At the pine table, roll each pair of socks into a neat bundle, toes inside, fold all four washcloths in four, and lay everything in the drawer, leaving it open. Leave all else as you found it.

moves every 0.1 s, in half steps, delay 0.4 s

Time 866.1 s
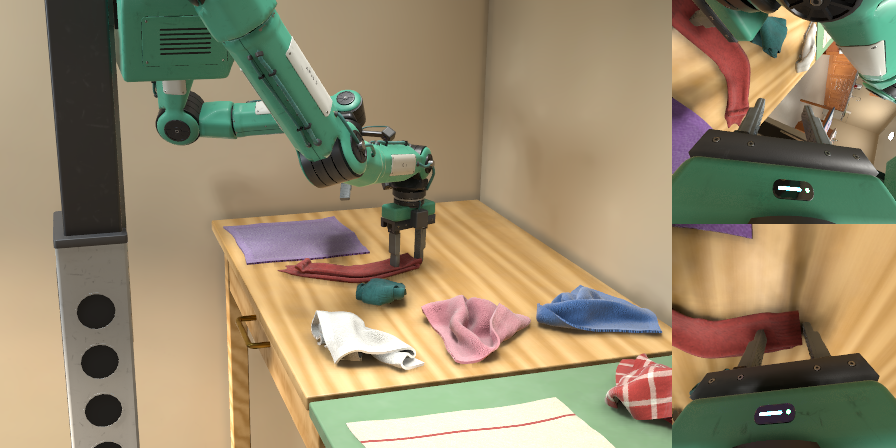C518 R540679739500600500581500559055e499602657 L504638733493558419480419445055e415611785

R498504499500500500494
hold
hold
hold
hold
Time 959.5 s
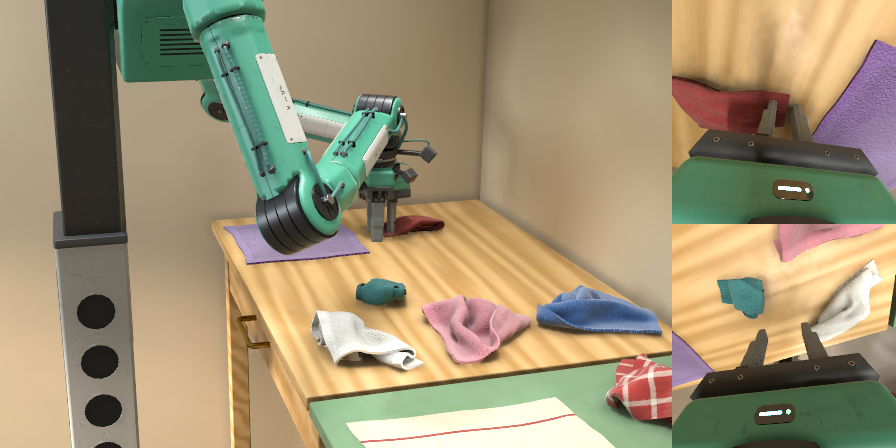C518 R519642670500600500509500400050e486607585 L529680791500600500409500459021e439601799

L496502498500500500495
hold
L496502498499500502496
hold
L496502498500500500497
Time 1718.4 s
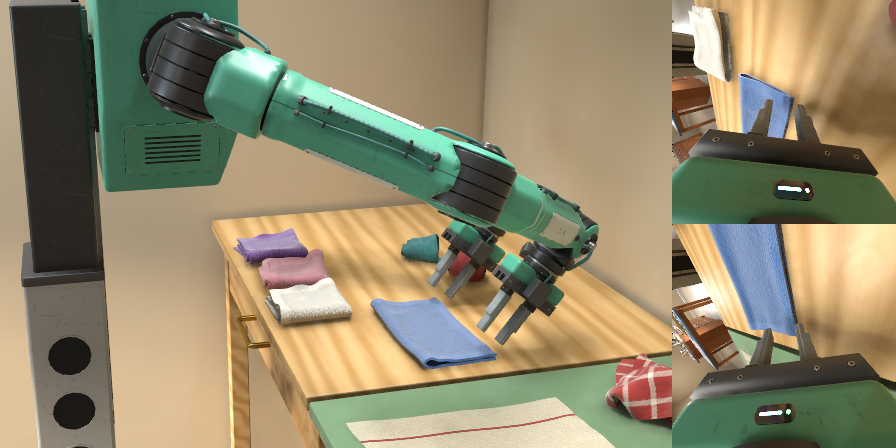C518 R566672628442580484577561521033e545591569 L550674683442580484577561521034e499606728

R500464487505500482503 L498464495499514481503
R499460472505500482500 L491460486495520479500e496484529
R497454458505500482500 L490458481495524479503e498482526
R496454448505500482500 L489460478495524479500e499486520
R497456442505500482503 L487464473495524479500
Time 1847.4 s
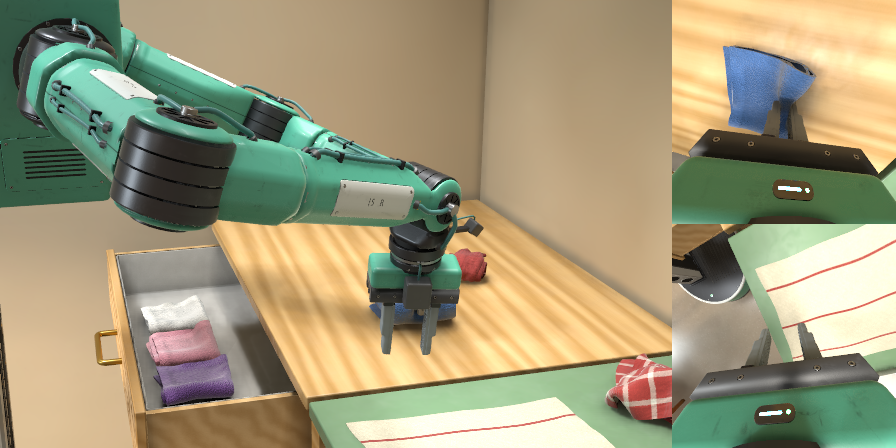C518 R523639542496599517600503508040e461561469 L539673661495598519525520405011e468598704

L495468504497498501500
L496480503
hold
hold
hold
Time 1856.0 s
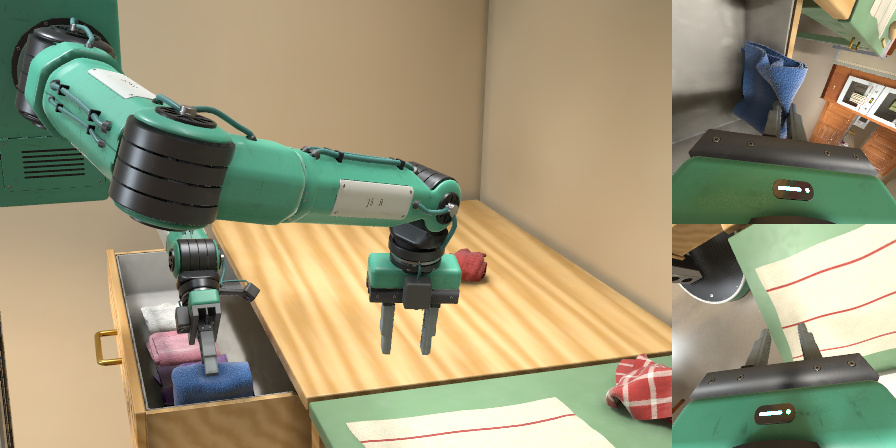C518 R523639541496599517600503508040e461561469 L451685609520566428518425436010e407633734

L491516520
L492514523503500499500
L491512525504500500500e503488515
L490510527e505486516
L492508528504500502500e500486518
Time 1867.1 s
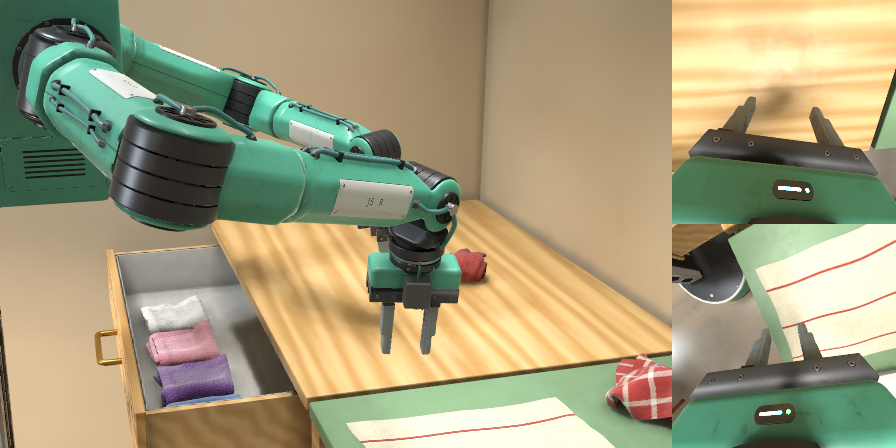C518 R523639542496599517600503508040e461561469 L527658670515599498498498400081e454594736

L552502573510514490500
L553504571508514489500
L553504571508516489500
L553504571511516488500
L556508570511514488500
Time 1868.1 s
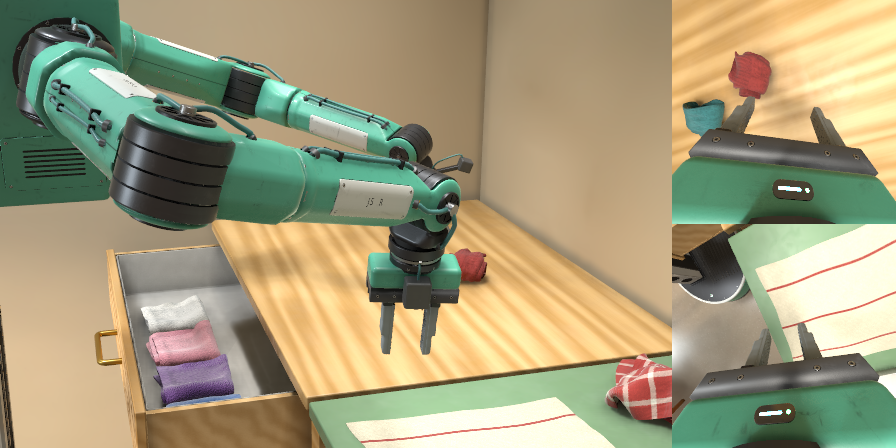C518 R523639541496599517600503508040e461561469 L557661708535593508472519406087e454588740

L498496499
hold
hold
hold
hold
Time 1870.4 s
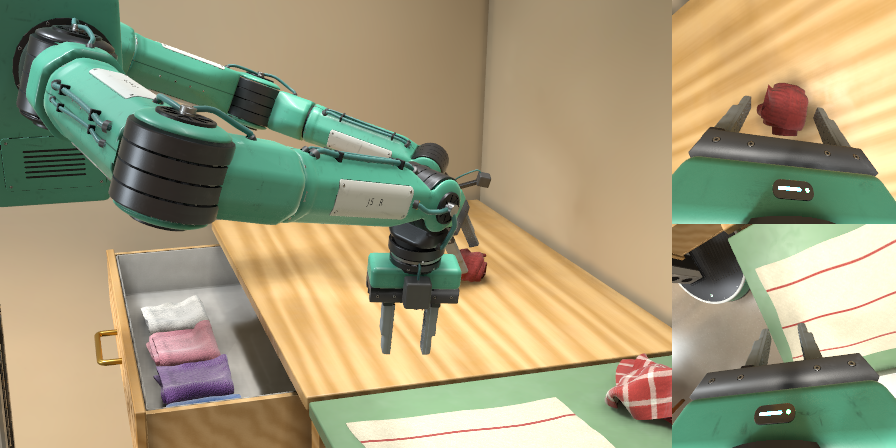C518 R523639541496599517600503508040e461561469 L569672720541591509468524409094e459593729

hold
L497498501
hold
L496498500500502500497
L495498502
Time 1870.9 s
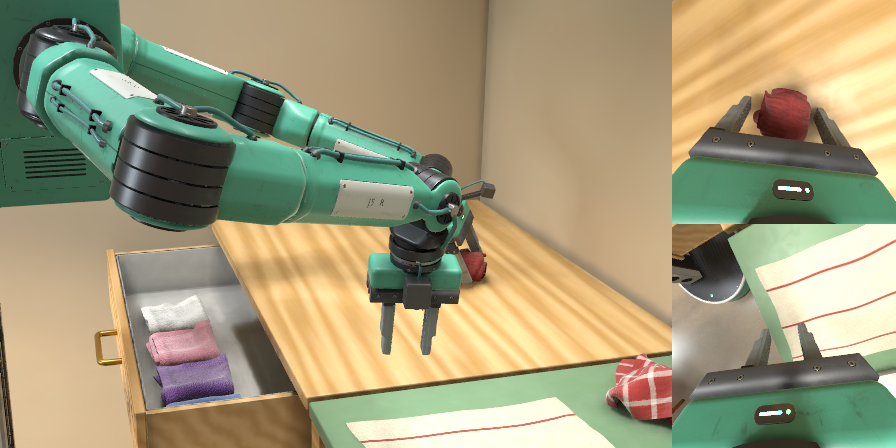C518 R523639541496599517600503508040e461561469 L571676721541591510468524409094e460595726

L494500503500500500497
L492500502
L492500502500500500497
L495500502
L496500500500500500497
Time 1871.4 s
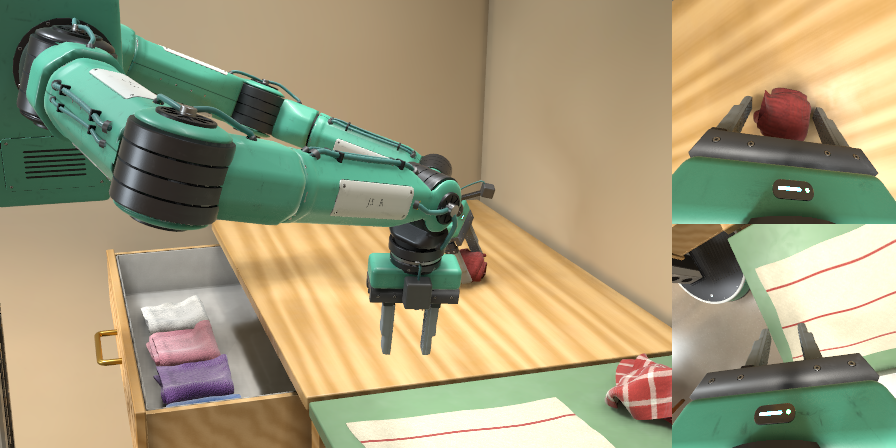C518 R523639541496599517600503508040e461561469 L571676721541591509467524409088e460595726

L496500500
L496500500500500500497
hold
L497500501500500500497
L496500500
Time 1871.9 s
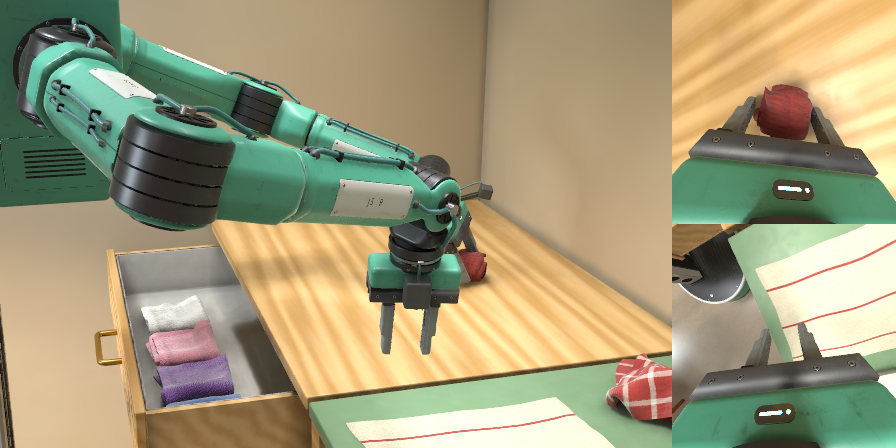C518 R523639541496599517600503508040e461561469 L570677721541591509467524409082e460595726

L496500500500500500497
hold
L497498501500500500497
hold
L497496501500500500497
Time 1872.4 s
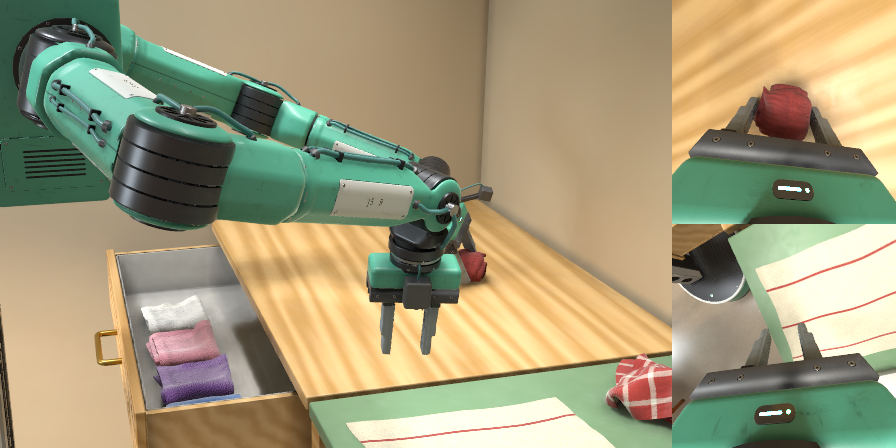C518 R523639541496599517600503508040e461561469 L569678721541591510467524409073e460596726

hold
L497498501500500500497
L497498501
L497498501498500499497
hold
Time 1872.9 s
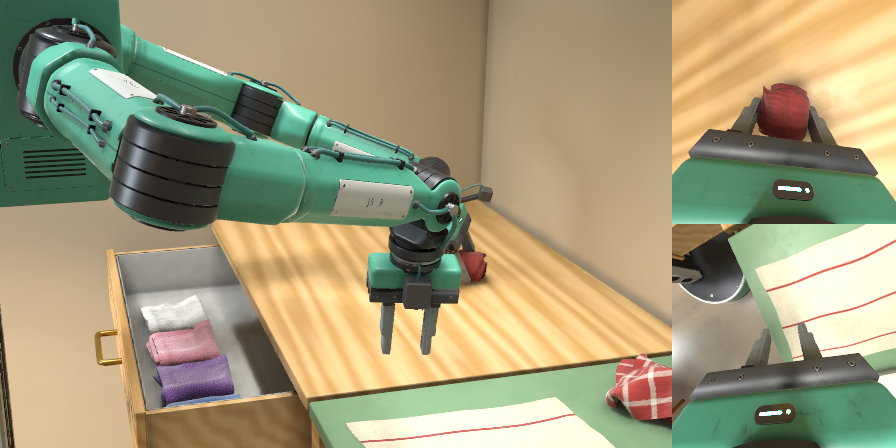C518 R523639541496599517600503508040e461561469 L570678721540591510467524409067e460596726

L496498500501500498497
hold
L497498501500500500497
hold
L497496501
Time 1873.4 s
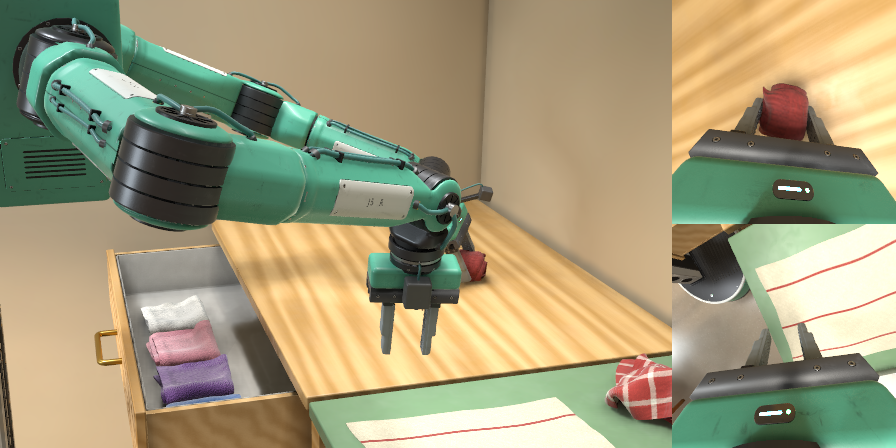C518 R523639541496599517600503508040e461561469 L570678721541591509467524409058e460596726

hold
L496498503500500500497
hold
L496500500500500500497
L496498498
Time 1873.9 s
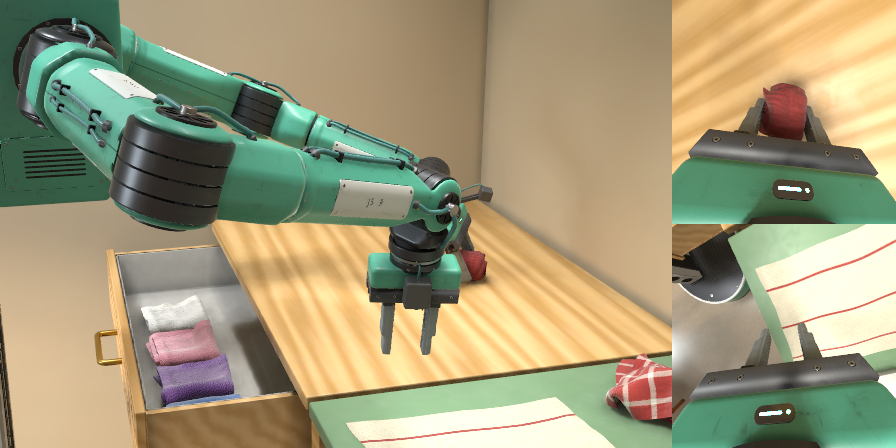C518 R523639541496599517600503508040e461561469 L570678721541591510467524409055e460596726

hold
hold
L497498501500500500497
hold
L497498501500500500497
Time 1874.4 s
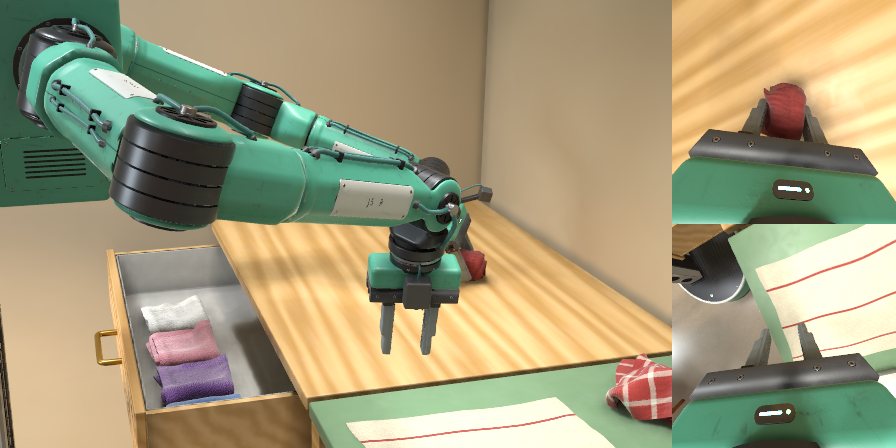C518 R523639541496599517600503508040e461561469 L569678721540591510467524409049e460596726

hold
hold
hold
hold
hold
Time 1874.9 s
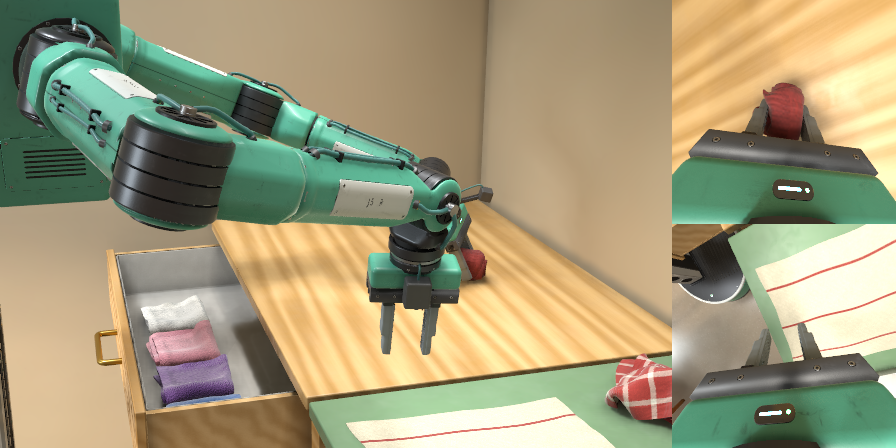C518 R523639541496599517600503508040e461561469 L570678721540591510467524409043e460596725

L496498500498500499503
L496498500498500499497
L496498503501500498497
L497498501501500498497
L497498501500500500500
L496498500500500500497
hold
L496500503500500500497
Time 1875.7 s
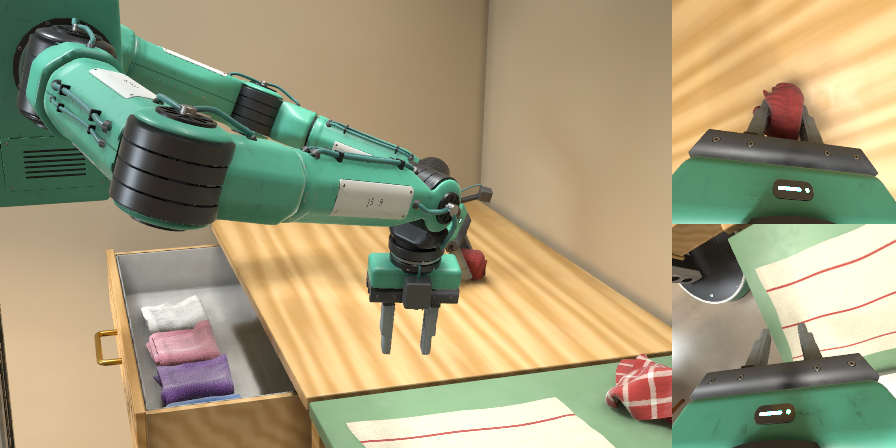C518 R523639542496599517600503508040e461561469 L569678721541591510467525409043e460596726

hold
L497498501498500499497
hold
L495498502500500500497
L496498500
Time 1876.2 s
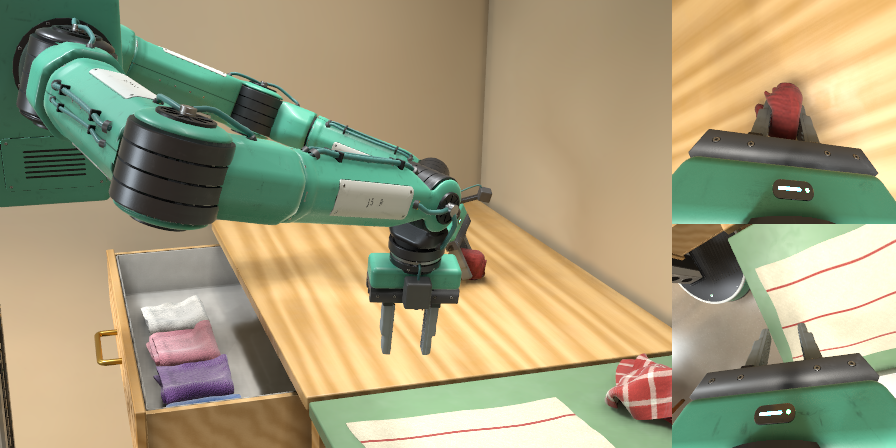C518 R523639541496599517600503508040e461561469 L569678721541591510467525409033e460596726

L497498501500500500497
hold
L497498501500500500497
hold
L497498501500500500497
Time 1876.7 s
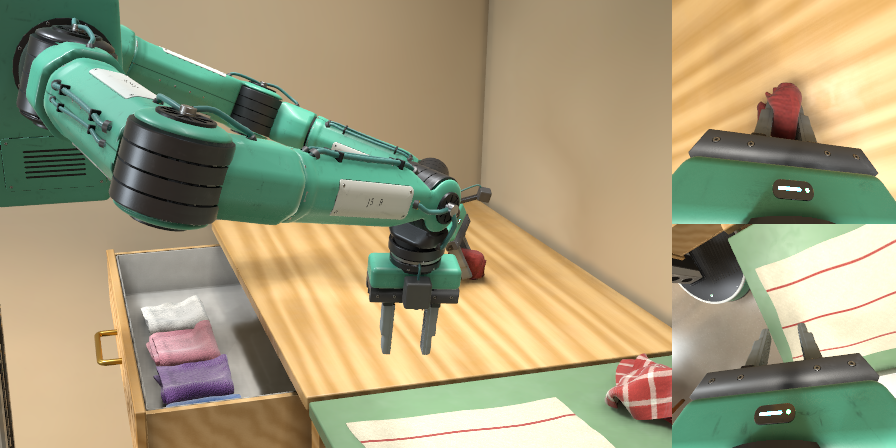C518 R523639541496599517600503508040e461561469 L569678721541591509467524409025e459596726

hold
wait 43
L493486501
L491474500
L491468500e498482517
L489468499500498500497
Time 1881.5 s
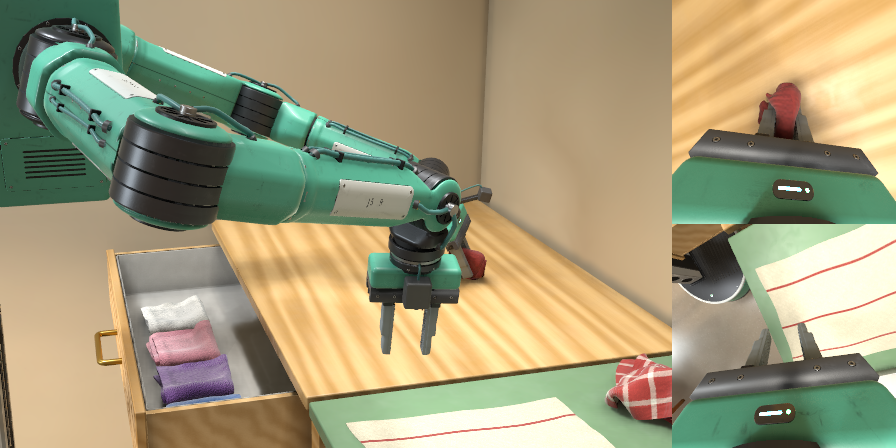C518 R523639541496599517600503508040e461561469 L569678721541591509467524409021e460596726

L489468499
L491468500
L491468500
L491472500
L493482501
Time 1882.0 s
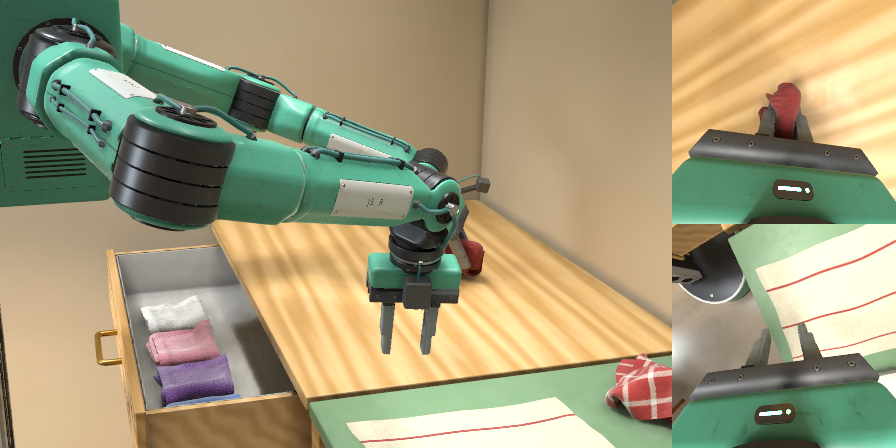C518 R523639542496599517600503508040e461561469 L568673720541591510467524409021e458593731

hold
hold
hold
hold
hold
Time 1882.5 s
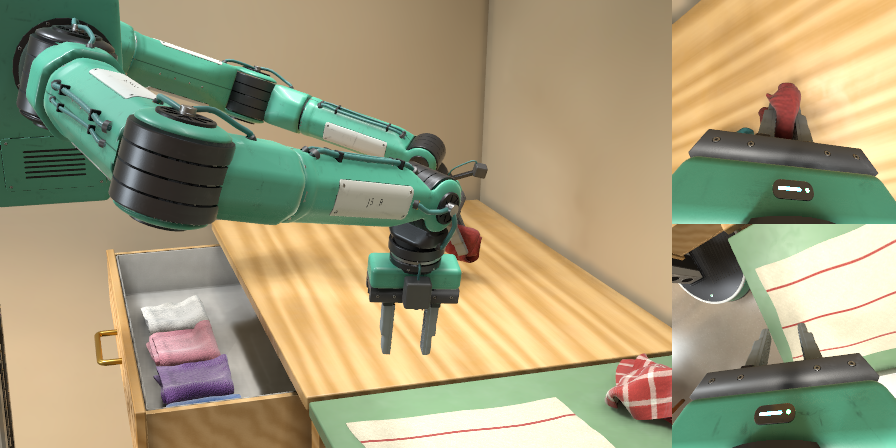C518 R523639542496599517600503508040e461561469 L566666720541591510468524409020e456590735

L464482508497490501500
L433468514496482503500
L419462520495478502500e449482566
L420464519495478502500e453478559
L421468521495478502500
L423474520494478503500
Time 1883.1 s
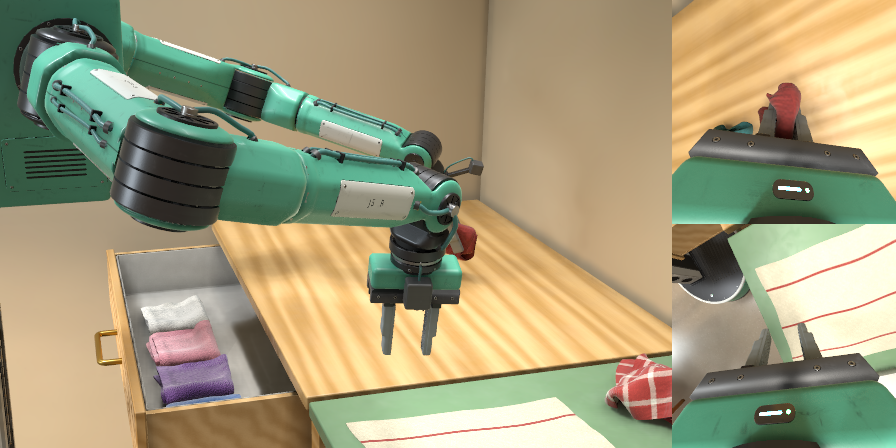C518 R524639541495598517600503508040e461561469 L562664721540591511472523407020e455589738

L423484522494476503500
L422492524493474501500
L420498528492472498500
L421500529492472498500
L423500529490472497500
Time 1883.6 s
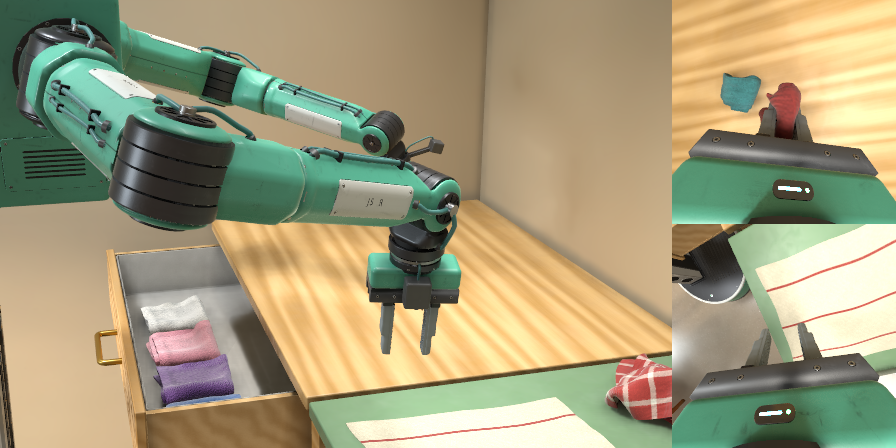C518 R523639541496599517600503508040e461561469 L540655726535592514493518402020e437585756

L423502529490472497500e437492532
L422502531490472497500e438488531
L423502534490470497500
L422504536490470497500
L423504534490472497500
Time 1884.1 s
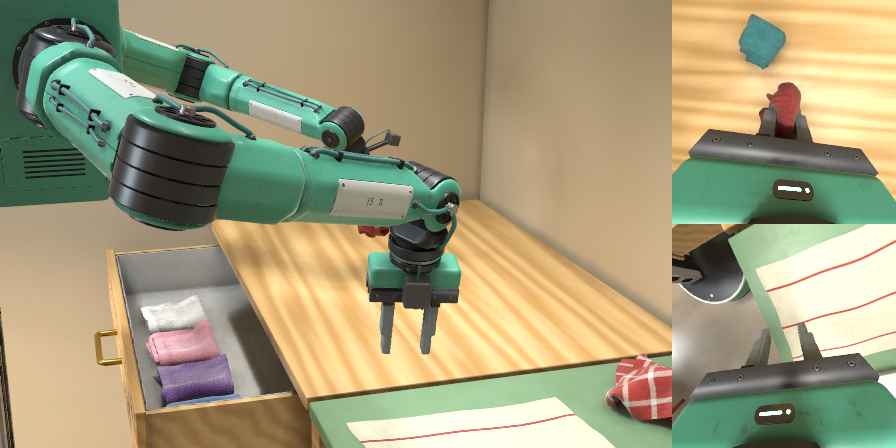C518 R523639542496599517600503508040e461561469 L519656733534593516519510402020e419584766

L423504534490472497500
L425504535490470497500
L424504537492470498500
L424506537492472498500
L425506535491472495500
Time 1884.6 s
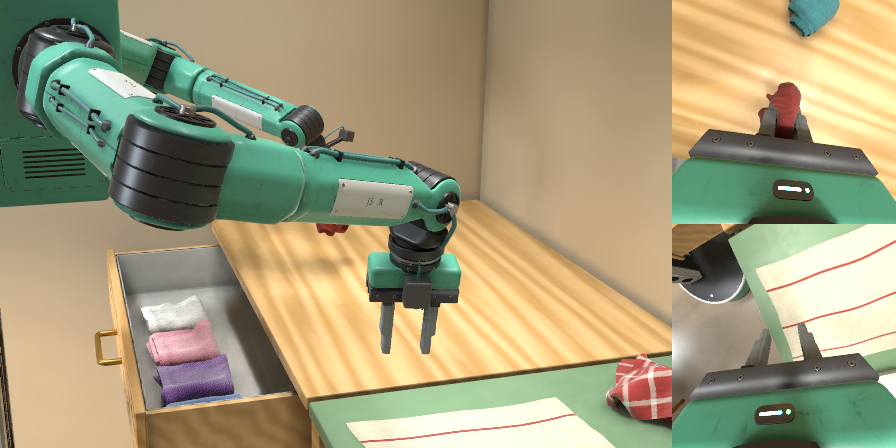C518 R523639542496599517600503508040e461561469 L500657741533593517542501409020e404582772

L425506535491472495500
L424508537490470497500
L425508535490470497500
L424508532490472497500
L424508532490472497500
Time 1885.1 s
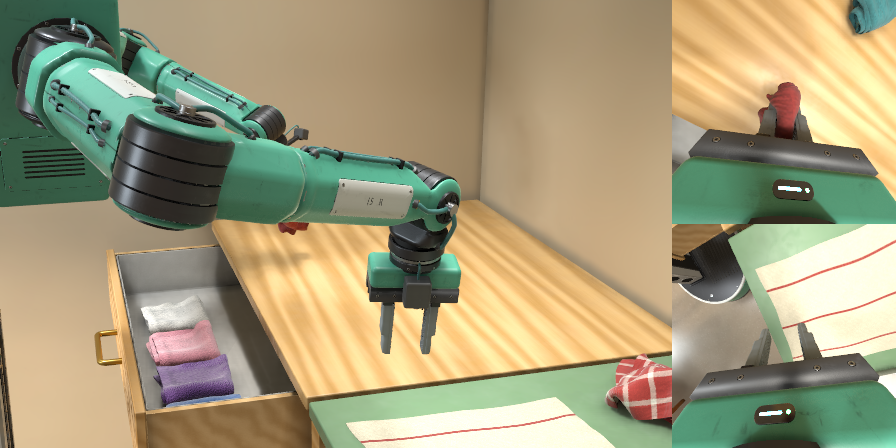C518 R523639542496599517600503508040e461561469 L478659751532593518567492426020e381574777

L424508532493472496500
L422510531494472494500
L418514531495472493500
L412516533497472494500
L410518534498472492500
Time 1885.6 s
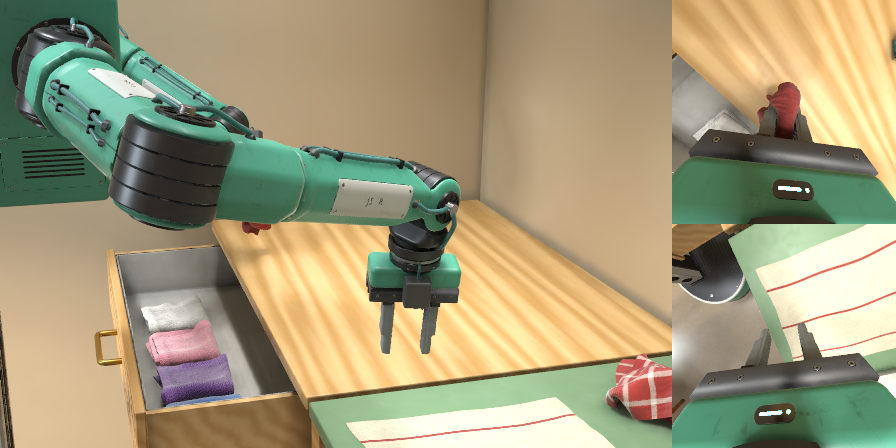C518 R523639542496599516600503508040e461561469 L458661760530594518583483448020e365563777

L409524535498474492500
L412528533499474493500
L421528530499472493500
L432530525498472492500e482492495
L446532521498474492500
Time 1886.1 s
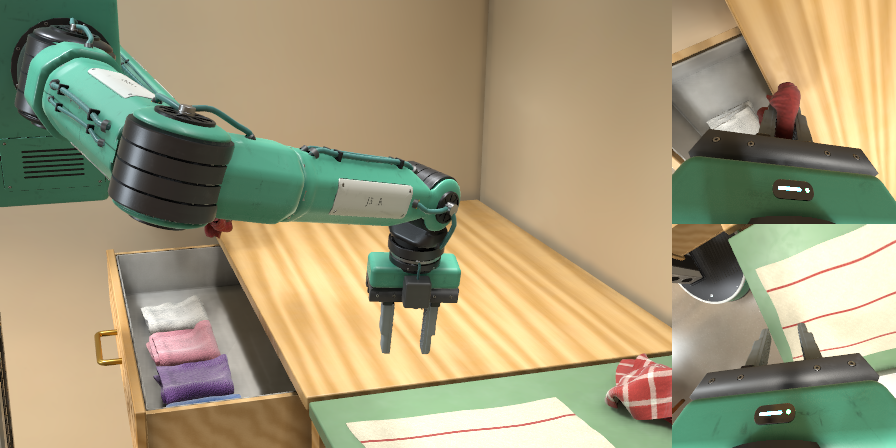C518 R523639542496599516600503508040e461561469 L434666769532592523592476471020e354550774

L465532515499478493500
L476534510500484496500
L488536505502490496500
L491540504501494498500
L494542503501496498500
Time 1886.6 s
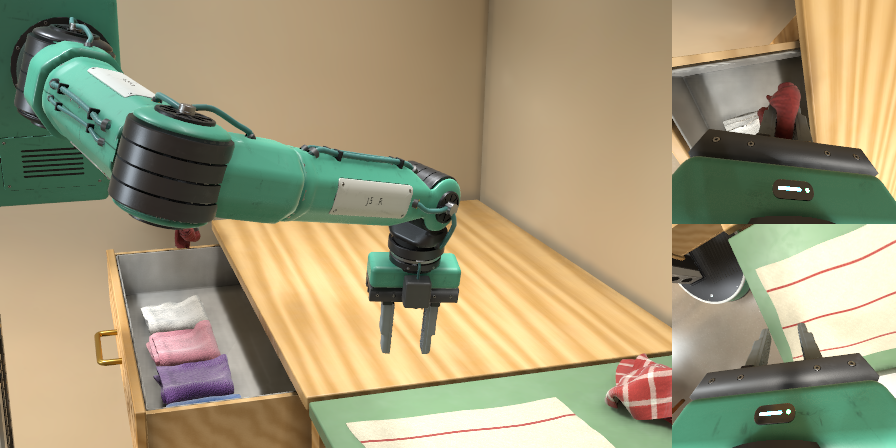C518 R523639542496599516600503508040e461561469 L418675776532590530595469493020e351549773

L491544504500496500500
L494548503500496500500
L495548502501496498500
L496538500
L496528500500498500500
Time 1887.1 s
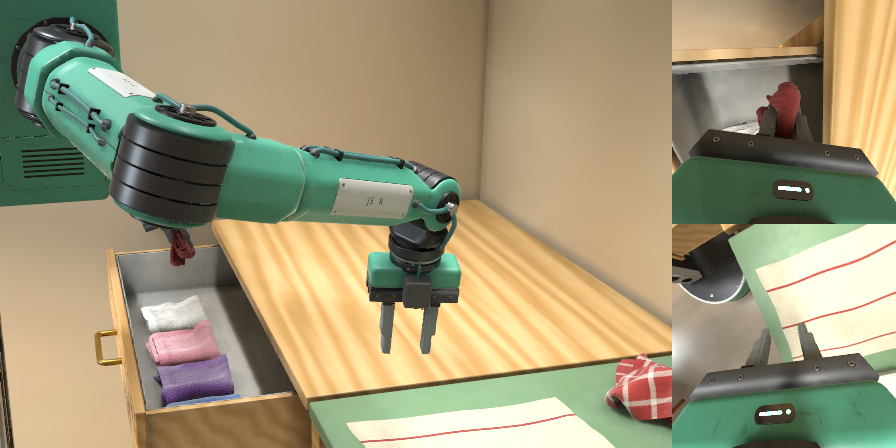C518 R523639542496599516600503508040e461561469 L416685777532589532594467498020e355554775

L498522499500498500500
L500520500e502524496
L498518499501498498500e497524496
L494512499e495516497
hold
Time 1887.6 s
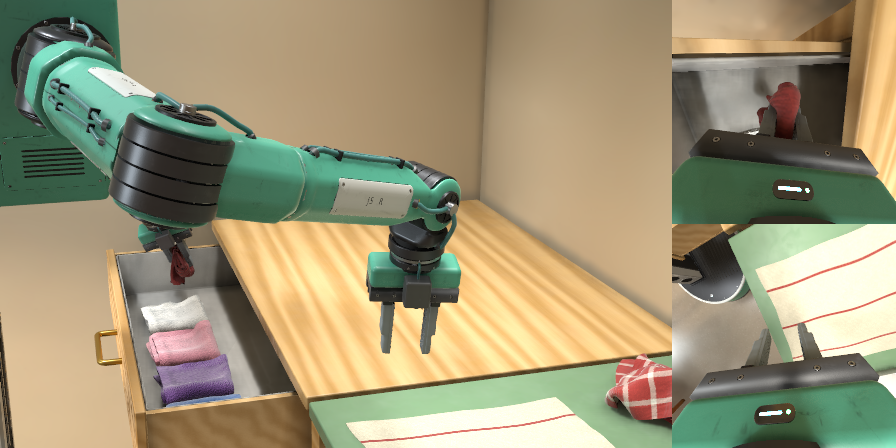C518 R523639542496599516600503508040e461561469 L415696778532589533594466500020e361564776

hold
hold
hold
hold
hold
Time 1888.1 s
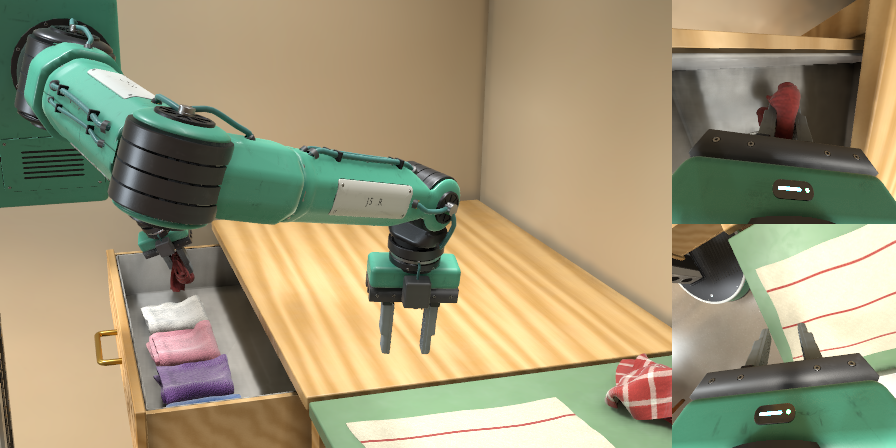C518 R523639542496599516600503508040e461561469 L415699778532588534594466500020e360567775

hold
L512496502
L524494506500502500500
L528494508
L521496507500502500500
L515496506500504500500
L511498506
L505502503
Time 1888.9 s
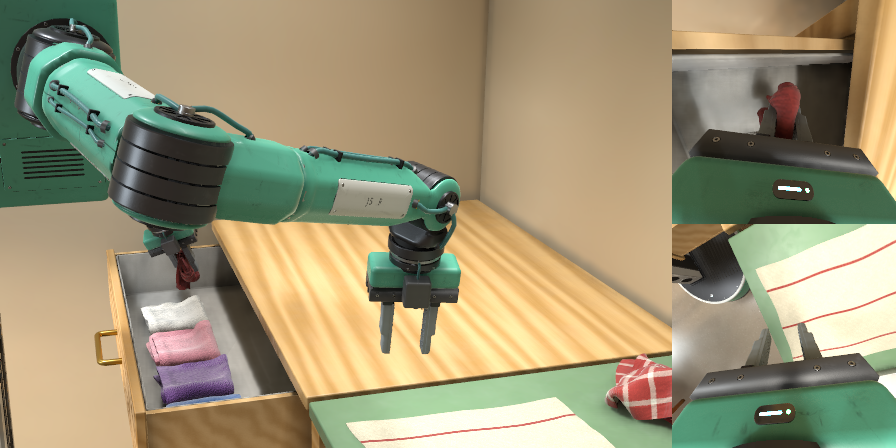C518 R523639542496599516600503508040e461561469 L419698779533588534594466499020e361567775

L503508499
L500512500
L499516502
L497518501
L496518500
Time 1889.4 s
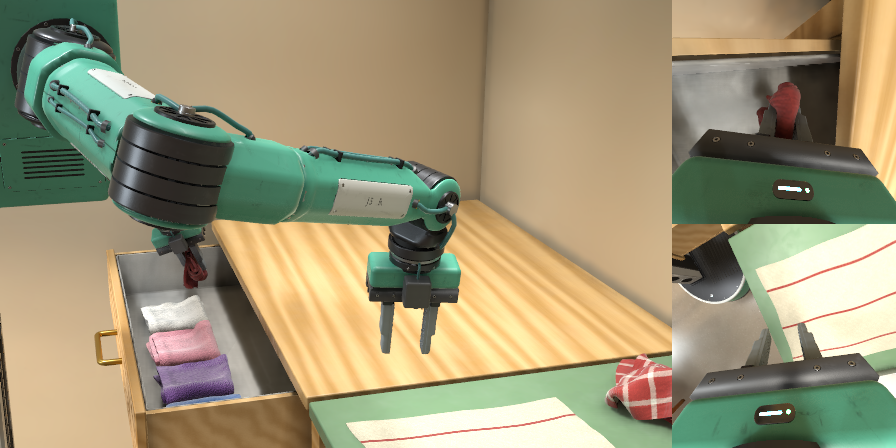C518 R523639542496599516600503508040e461561469 L423699780533588533594466498020e362569775

L490516497
L485514499
L483514498
L482514495
L484514496
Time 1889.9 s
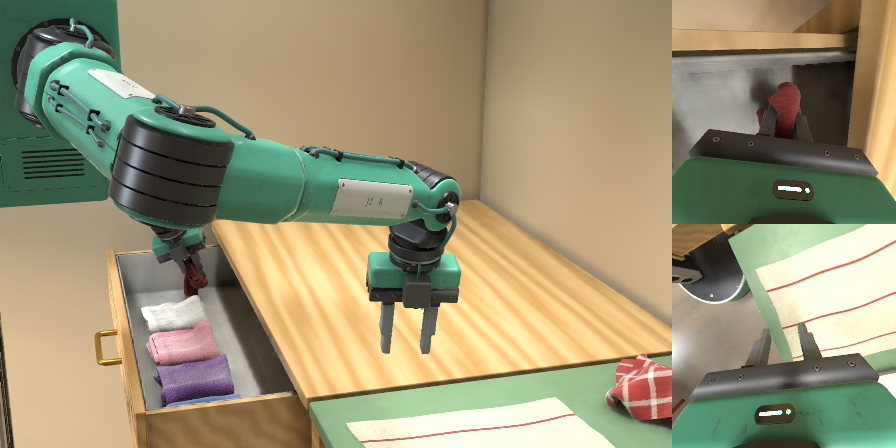C518 R523639542496599516600503508040e461561469 L422704780533588533594466497020e363573775

L488514498
L489512499
L489512499
L489512499
L489510499
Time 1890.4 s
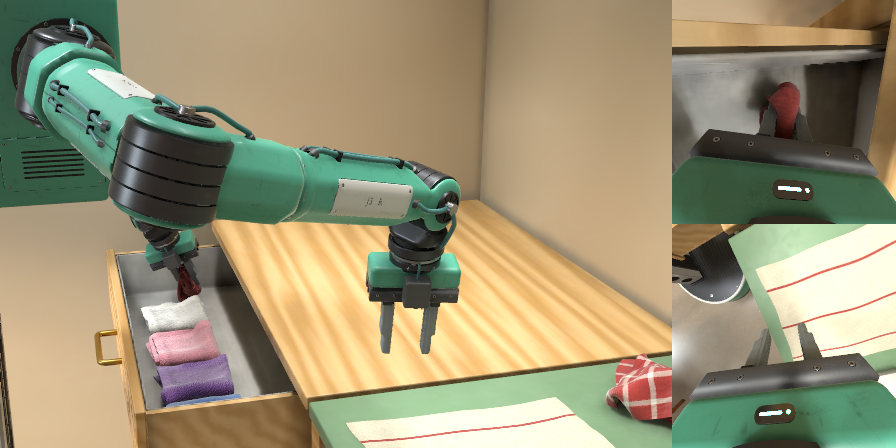C518 R523639542496599516600503508040e461561469 L418708780533588533594466497020e363575775

L491506500
hold
hold
hold
L501498498500500500490
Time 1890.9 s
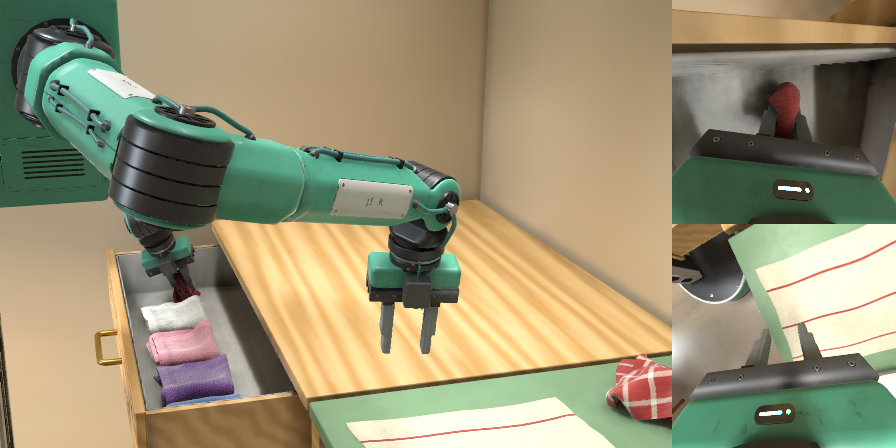C518 R523639542496599516600503508040e461561469 L416711780533588533594466497020e363577774

hold
L501498498
hold
L503498499500500500509
hold
L502498501500500500508
hold
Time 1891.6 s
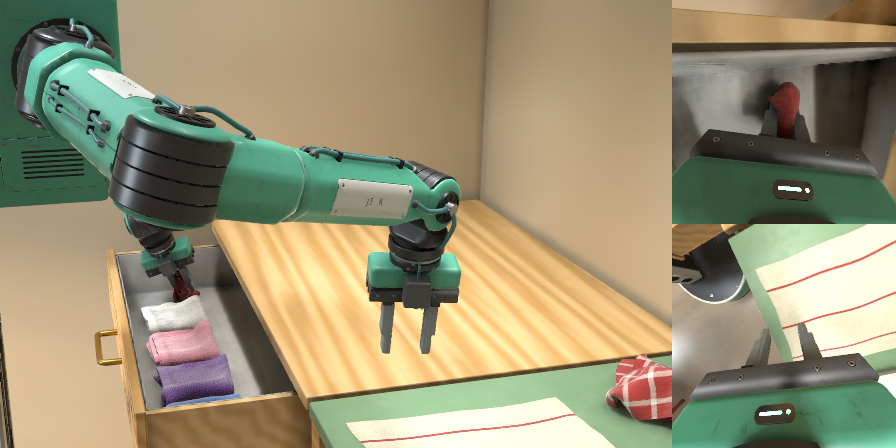C518 R523639542496599516600503508040e461561469 L416711780533588533594466497016e362578774

L501496498500500500509
L501496498
L502498501500500500508
L502498501
L501498498500500500509
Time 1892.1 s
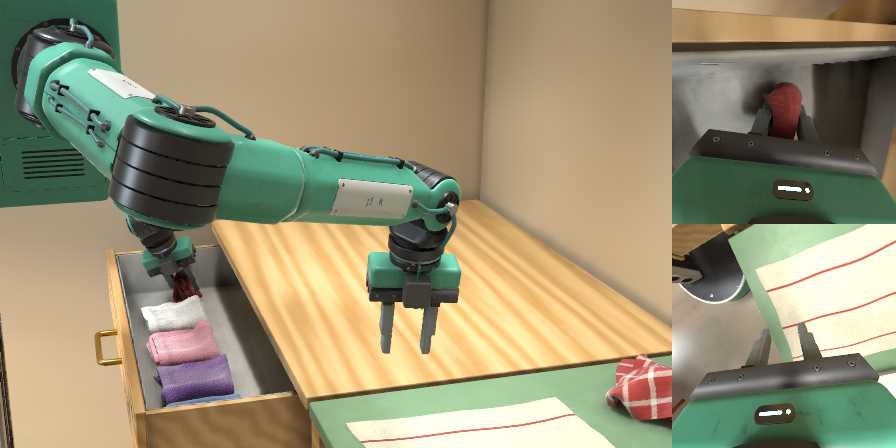C518 R523639542496599516600503508040e461561469 L417711780533589533594466497042e363578774

L501496498
L500496500501500498508
L500498500
L501498498500500500508
L503498499
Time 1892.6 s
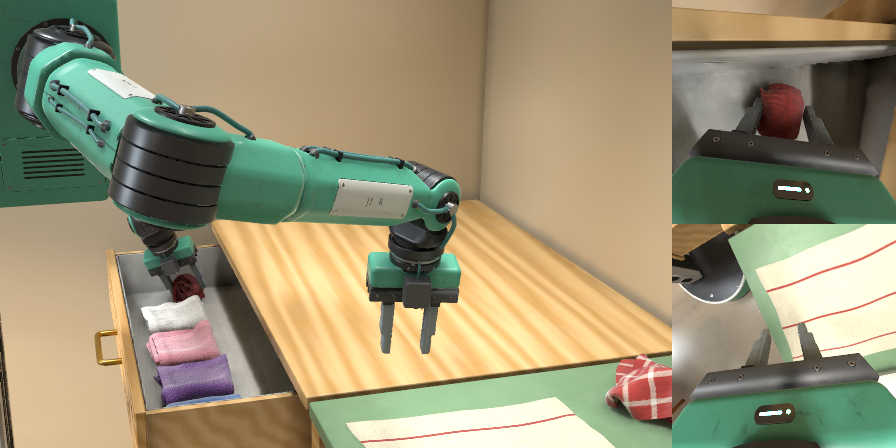C518 R523639542496599516600503508040e461561469 L417710780533589533594466497060e363577774

hold
L500498500
hold
L498498499
hold
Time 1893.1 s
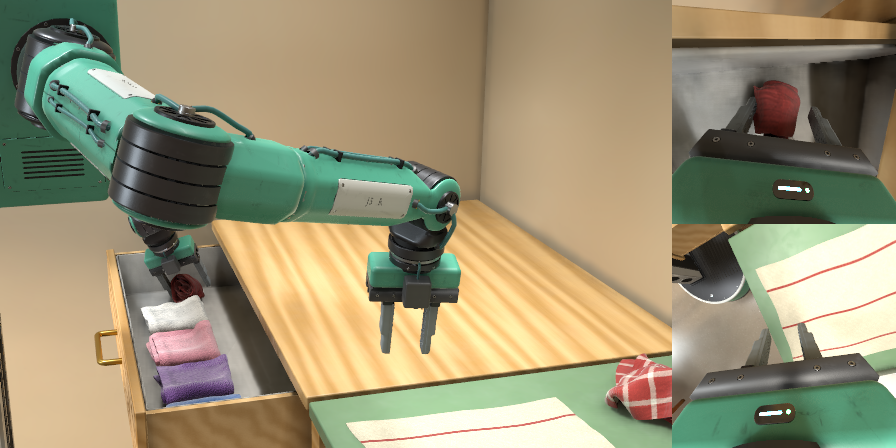C518 R523639542496599516600503508040e461561469 L418710780533588533594466497076e363577774

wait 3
L496498500
L495498502500500500503
L493498501
L491498500
L489498499
L489496499
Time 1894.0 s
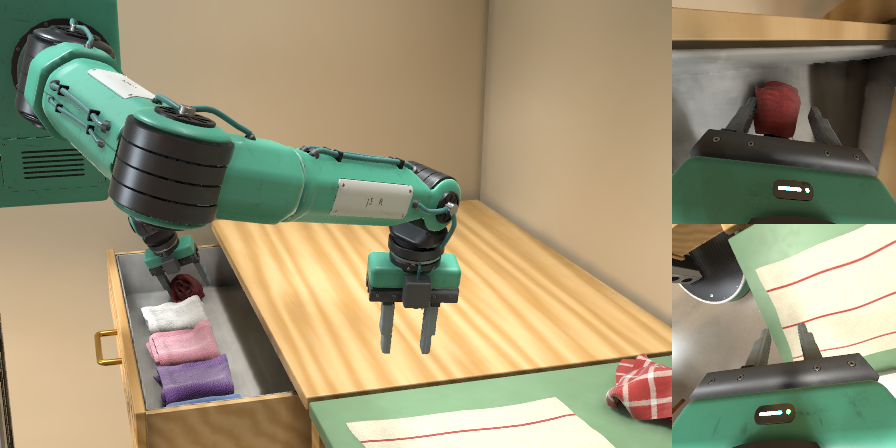C518 R523639542496599516600503508040e461561469 L418710780533588533594466497079e363577774

L488492496498498499500
L488488493
L485480490
L483472489
L484464487
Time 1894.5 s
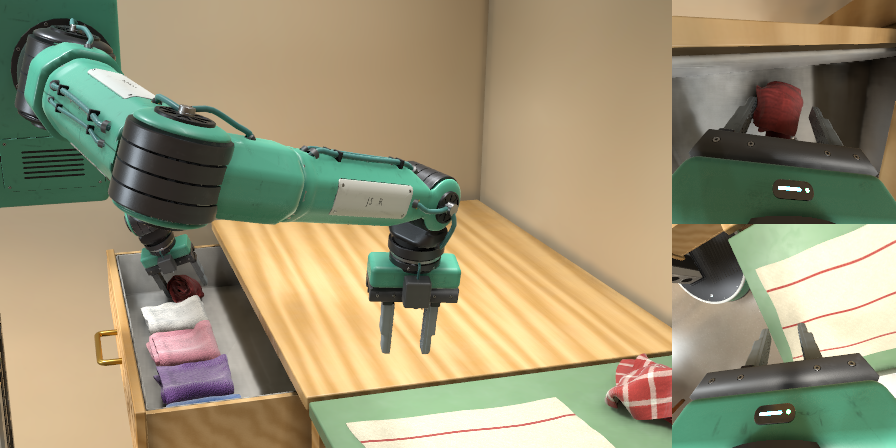C518 R523639542496599516600503508040e461561469 L416710780533588533594466497079e362576774

L484460487e478470499
L487460486e482470500
L490458485502502501503e492464502
L499456486501510503500e500460504
L499456484499518506503
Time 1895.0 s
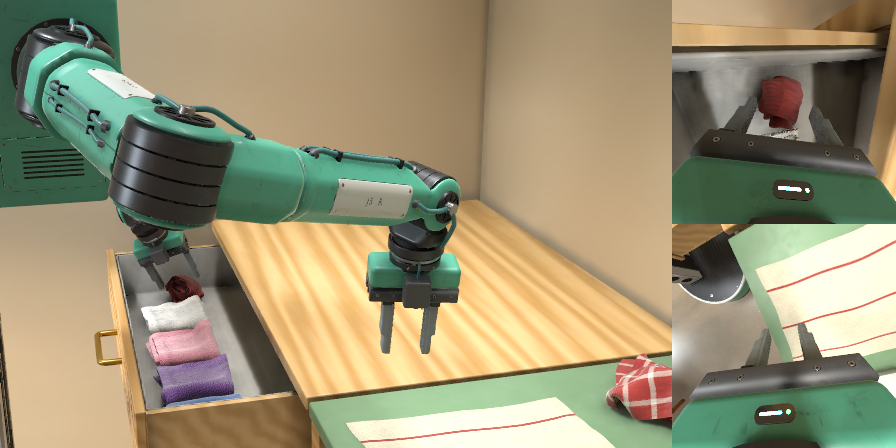C518 R523639542496599516600503508040e461561469 L412702776533589533594466498079e358569774

L499454481500522509500
L502450479500522509500
L503446477500522509500
L503444477500522509500
L502442474500522509500
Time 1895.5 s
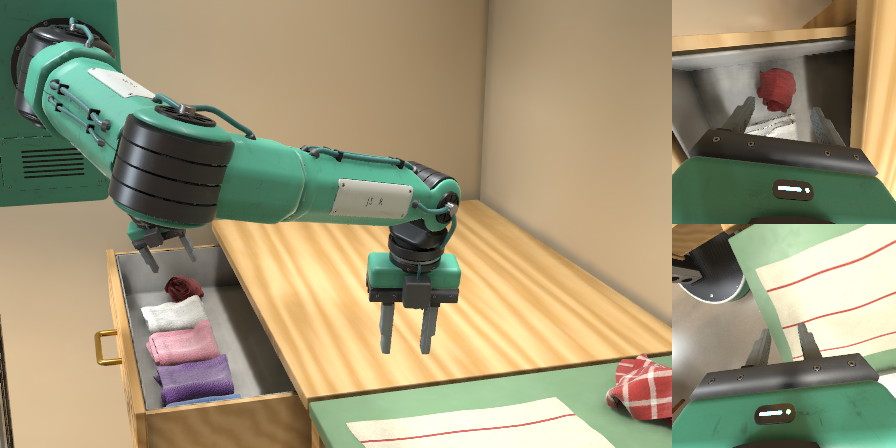C518 R523639542496599516600503508040e461561469 L411690772532590529595470487083e358557776

L503444472498520508503
L502464483497512505500
hold
L498500499500500500500
hold
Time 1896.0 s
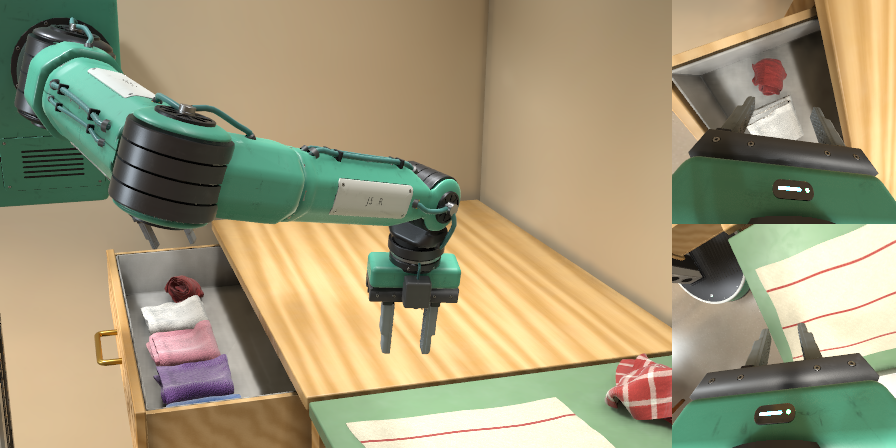C518 R523639542496599516600503508040e461561469 L412677766530593523593478470084e361545776

hold
hold
hold
hold
Le485504499
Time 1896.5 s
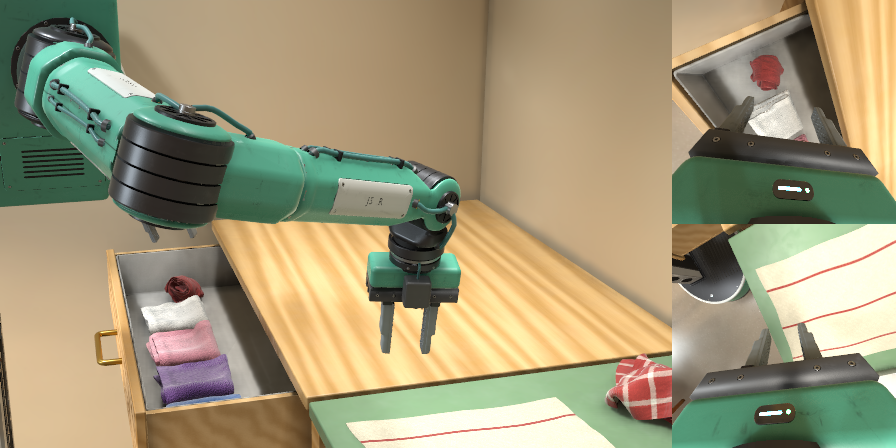C518 R523639542496599516600503508040e461561469 L413674765529593522592479467086e362540775

Le477510497
L500498500e481510497
Le481508497
hold
Le486508497
Le480510496
hold
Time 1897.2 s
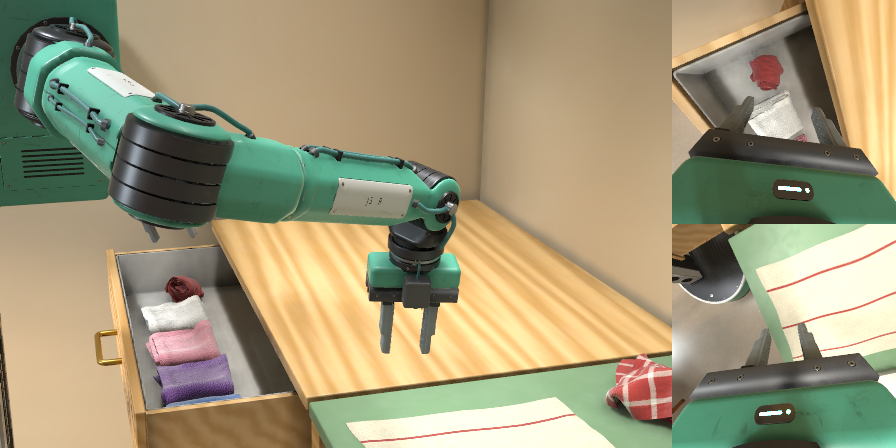C518 R523639542496599516600503508040e461561469 L413674765529593522592479467086e358541775

Le486508497
Le484510496
Le484510496
L498498499e486506497
Le484510496
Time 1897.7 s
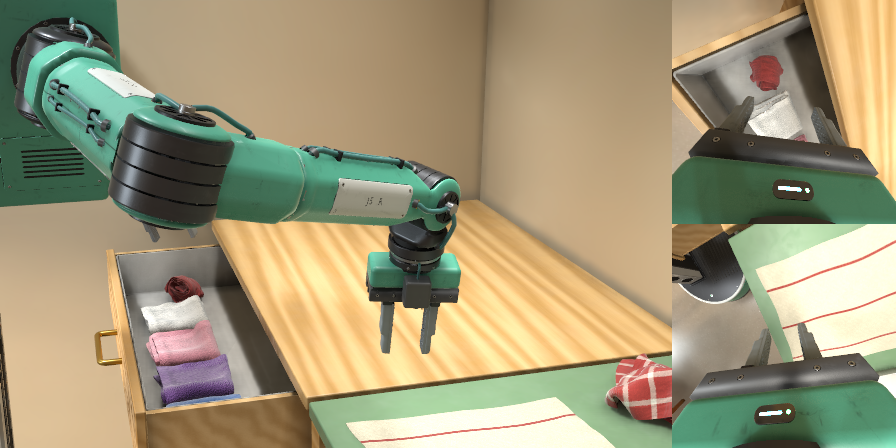C518 R523639542496599516600503508040e461561469 L412674765529593522592479467086e353543774

hold
L500498500e488510496
Le482510495
hold
Le487512495
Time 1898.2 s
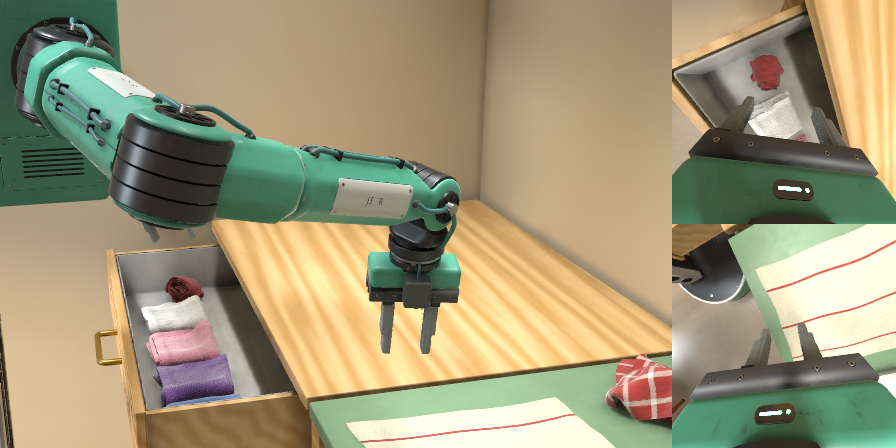C518 R523639542496599516600503508040e461561469 L413674765529593522592479468086e349545773

Le480512494
Le485512494
Le487510495
L498498499e480510494
L500498500e479514493
